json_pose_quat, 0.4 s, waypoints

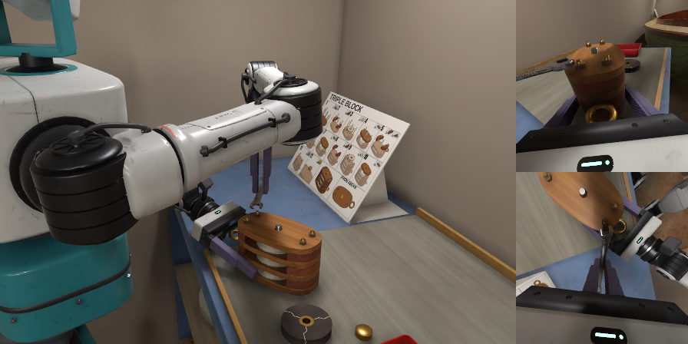R 509 53 144, 0 0 -100, -68 74 0, 13. L 438 -59 34, 25 -92 -31, -97 -26 -1, 98. Base. Camera -59 -652 552, 58 72 -38, 79 -62 1
{"right": {"position": [0.509, 0.053, 0.144], "rotation": [0.001, -0.364, 0.931, 0.000], "gripper": 0.013}, "left": {"position": [0.438, -0.059, 0.034], "rotation": [0.356, 0.642, -0.493, 0.468], "gripper": 0.098}, "base": [0.000, 0.000, 0.000]}

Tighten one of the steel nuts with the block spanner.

{"right": {"position": [0.501, 0.041, 0.131], "rotation": [0.002, -0.363, 0.932, 0.001], "gripper": 0.000}, "left": {"rotation": [0.356, 0.643, -0.491, 0.467], "gripper": 0.088}}
